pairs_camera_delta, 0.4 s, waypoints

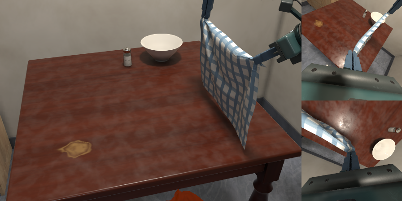R 190 -297 1082, -7 78 62, -87 -35 34, 3. L 273 -105 788, -51 27 82, 71 -41 57, 2. Camera 664, -1 -83 -56

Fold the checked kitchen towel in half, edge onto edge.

R: position x=-41 y=+26 z=+4 rotation rx=+0.3 ry=+0.1 rz=+1.4 grip=+2 | L: position x=-44 y=+27 z=+2 rotation rx=+0.0 ry=-0.1 rz=+0.0 grip=+2
